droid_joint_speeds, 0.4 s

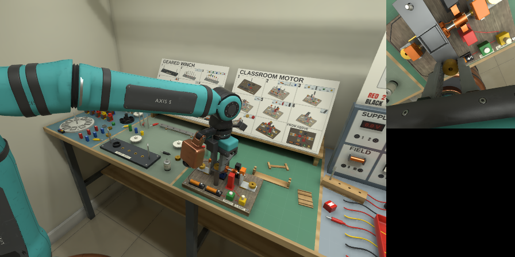R joints 50 -1 106 0 75 166, 437 -441 106, 0 0 -100, -58 -82 0, 24. Camera -124 -495 558, 85 21 -49, 25 -97 1

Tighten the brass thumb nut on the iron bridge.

[0.00, 0.00, 0.00, 0.00, 0.00, 0.02, 0.61]
